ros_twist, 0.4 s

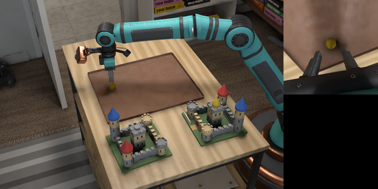R 900 -283 79, 0 0 -100, 17 99 0, 48. Camera 1100 1084 1165, -18 -73 -66, -96 27 -4

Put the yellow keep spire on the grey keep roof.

twist: {linear: {x: 0.000, y: 0.004, z: -0.051}, angular: {x: 0.00, y: 0.00, z: 0.00}}
gripper: {position: 0.048}
